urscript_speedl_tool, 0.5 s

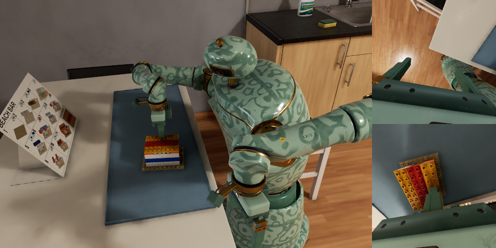R -126 686 946, 1 100 0, -2 0 100, 0. L 109 599 458, 0 100 0, -29 0 96, 110. Base. Camera 792, -3 56 83, 100 5 0

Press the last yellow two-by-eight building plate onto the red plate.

speedl(in_tool([-0.001, 0.000, 0.025, 0.00, 0.00, 0.00]), a=5) # right
rq_move(255) # right
speedl(in_tool([0.000, 0.000, 0.000, 0.00, 0.00, 0.00]), a=5) # left
rq_move(0) # left
set_base([0.000, 0.000, 0.000])
